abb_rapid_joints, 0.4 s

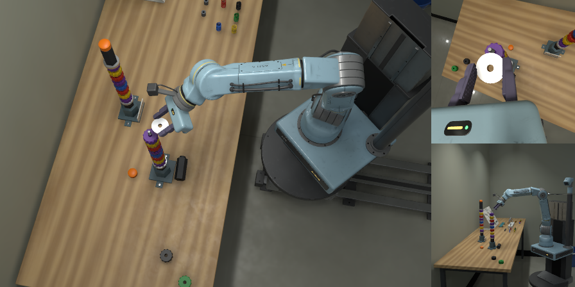R joints -30 15 -65 90 -134 -45 -16, 588 -198 1102, 71 -23 -66, -32 -95 -1, 41. Torso joints 328. Base. Camera 760 268 2211, -21 -27 -94, -80 60 1
MoveAbsJ [-30.0,14.8,-64.9,90.0,-133.6,-44.9,-16.0], vmax, fine, tool0;
g_MoveTo 41.2;
Set_torso [327.5];
Set_base [0.0,0.0,0.0];

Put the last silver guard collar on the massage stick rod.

MoveAbsJ [-23.7,19.1,-61.2,85.4,-128.5,-47.4,-17.0], vmax, fine, tool0;
g_MoveTo 31.6;
Set_base [-0.1,0.2,0.0];
